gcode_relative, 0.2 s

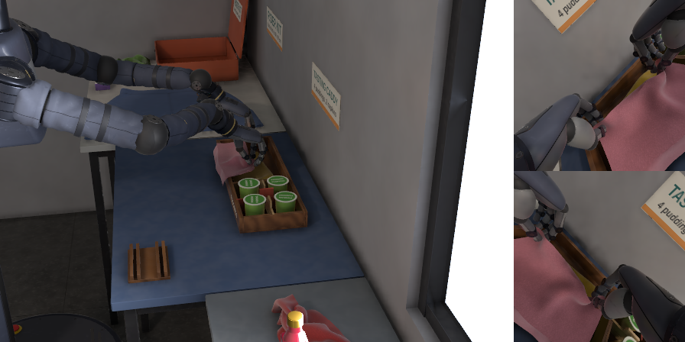R 692 20 84, 12 2 -99, 98 17 12, 0, tips 14 43 123, 22 54 127, 4 63 124, -13 52 121, -28 55 109. L 707 196 84, 12 -5 -99, -93 34 -13, 0, tips 17 -44 121, 21 -58 125, 4 -57 124, -13 -53 122, -28 -55 109. Base. Camera 244 -1779 960, 23 87 -44, 97 -26 -1

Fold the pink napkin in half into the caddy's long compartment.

T1 G91 G1 X17.3 Y-2.0 Z-13.6 A0.3 B-1.1 C0.0 S0.0
T2 G91 G1 X16.8 Y-1.2 Z-12.5 A-0.3 B-1.0 C-0.1 S0.5
